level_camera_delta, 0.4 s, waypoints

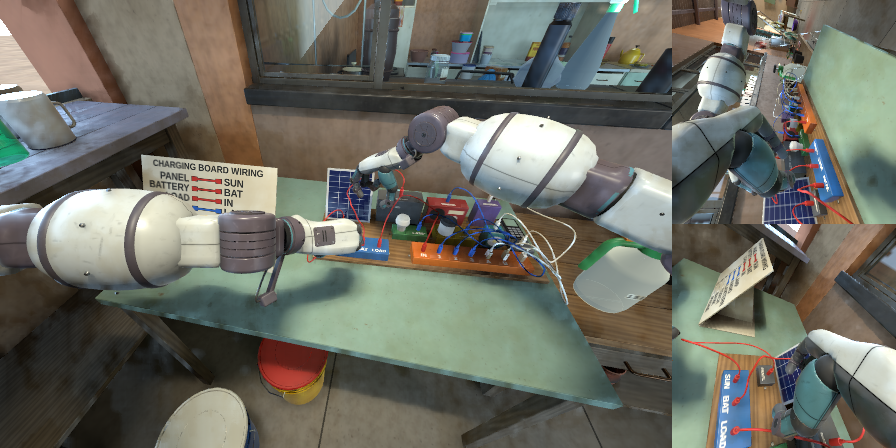R 102 409 574, 0 100 0, -76 0 65, 35, tips 21 20 145, 22 97 146, 9 54 92. L 12 403 408, 12 67 73, -98 19 -1, 12, tips 21 -35 153, 23 -81 155, 8 -55 93. Base. Camera 584, 0 66 75, 100 0 0

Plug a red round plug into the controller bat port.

R500500500500500500505t502497501i500502500m500500501 L458421508499508505499t500500500i500500500m500500499 B500500500
